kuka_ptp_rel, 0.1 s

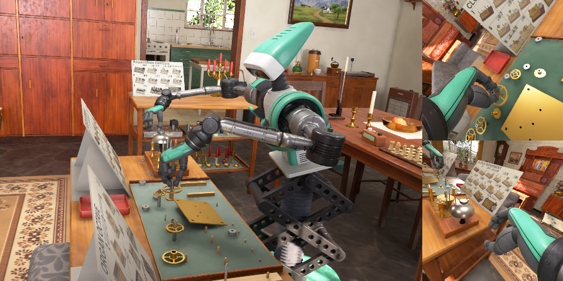R joints 105 71 -99 79 153 -55 -55, 591 -296 98, -6 52 -85, 71 62 33, 36, tips 15 21 124, 24 72 125, 7 72 126, -10 41 66, -21 40 59. L joints -23 87 46 106 89 -60 0, 532 424 130, 0 0 -100, -97 24 0, 2, tips 14 -36 125, 24 -52 126, 6 -54 126, -10 -41 59, -22 -41 54. Torso joints 129. Base. Camera 594 1579 595, -14 -95 -27, -99 12 8

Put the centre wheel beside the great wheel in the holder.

R: PTP_REL {A1 -0.36, A2 -0.16, A3 -0.07, A4 -0.22, A5 0.20, A6 0.07, A7 -0.33}
R: GRIP(35.9)
L: PTP_REL {A1 -0.08, A2 1.08, A3 -0.49, A4 1.15, A5 -0.54, A6 0.59, A7 2.24}
L: GRIP(0.0)
SET_torso({t1 1.7})
